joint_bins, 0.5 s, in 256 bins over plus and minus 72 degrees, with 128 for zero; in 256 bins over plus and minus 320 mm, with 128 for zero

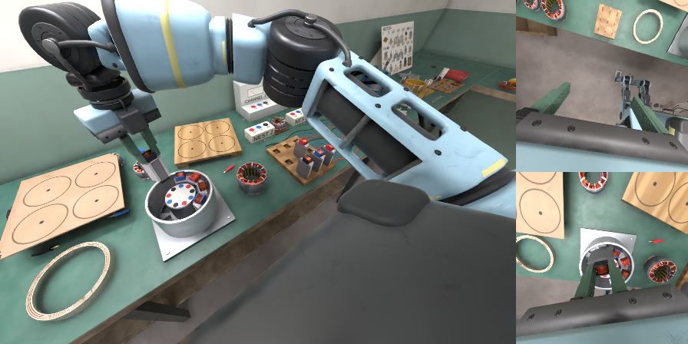R joints 136 7 -94 67 -75 94 41, 575 -15 201, 0 0 -100, 32 -95 0, 24. L joints 53 128 14 104 138 -114 21, 279 432 434, 0 0 -100, 0 -100 0, 110. Torso joints 362. Base. Head -36 48. Camera 194 -46 461, 54 -39 -74, -59 -81 0

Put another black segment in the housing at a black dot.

127 128 128 129 128 127 129 0 128 128 128 128 128 128 128 255 128 128 128 128 128 128
